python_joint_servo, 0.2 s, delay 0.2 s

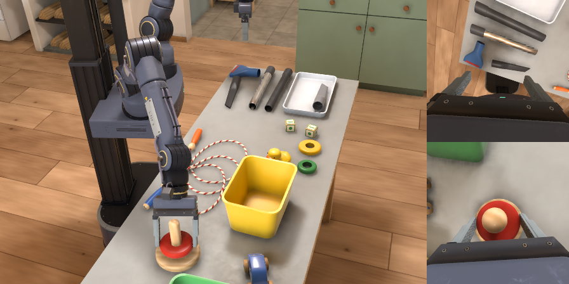R joints 55 35 -14 73 -27 26 -137, 283 -795 810, 2 -53 -85, -100 -4 0, 88. L joints -25 20 1 90 -19 79 30, 433 107 1009, 0 0 -100, 0 -100 0, 110. Torso joints 428. Base. Camera 509 -1664 1778, -10 80 -59, 99 9 -5
right.servo_j([0.962, 0.612, -0.247, 1.280, -0.466, 0.460, -2.383])
right.gripper.move(0.088)
left.servo_j([-0.432, 0.357, 0.009, 1.574, -0.324, 1.375, 0.531])
left.gripper.move(0.110)
torso.move(0.428)
base.move(0.000, 0.000, 0.000)

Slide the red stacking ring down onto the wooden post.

right.servo_j([0.963, 0.639, -0.254, 1.279, -0.472, 0.436, -2.369])
right.gripper.move(0.103)
